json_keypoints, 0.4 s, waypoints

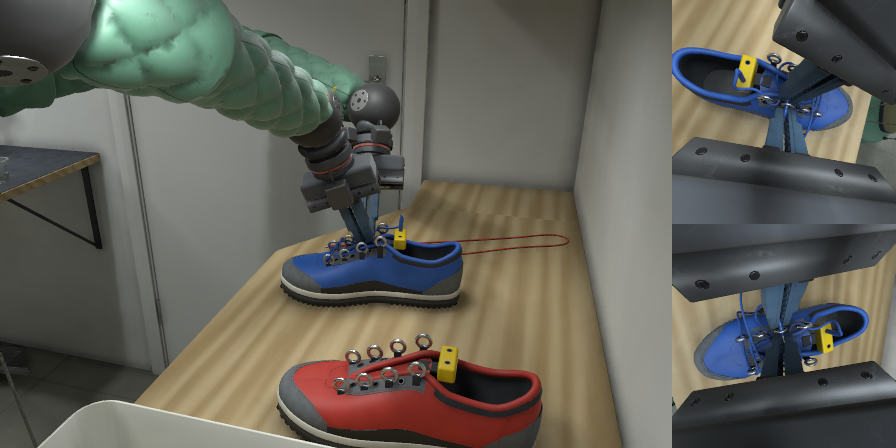R 771 225 100, 33 18 -93, 94 1 34, 4. L 773 261 95, 1 -57 -82, -100 -1 0, 4. Base. Camera 863 -610 467, -15 91 -38, 99 15 -1
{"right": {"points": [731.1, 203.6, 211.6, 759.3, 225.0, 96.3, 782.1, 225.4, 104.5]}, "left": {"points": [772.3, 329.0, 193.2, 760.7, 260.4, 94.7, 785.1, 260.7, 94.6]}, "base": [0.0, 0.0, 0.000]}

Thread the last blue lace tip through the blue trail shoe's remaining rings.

{"right": {"points": [731.0, 203.9, 211.2, 761.4, 225.3, 96.6, 780.2, 225.7, 103.4]}, "left": {"points": [771.6, 328.7, 194.3, 753.0, 259.9, 95.9, 791.4, 260.4, 95.8]}, "base": [-0.1, 0.1, 0.000]}
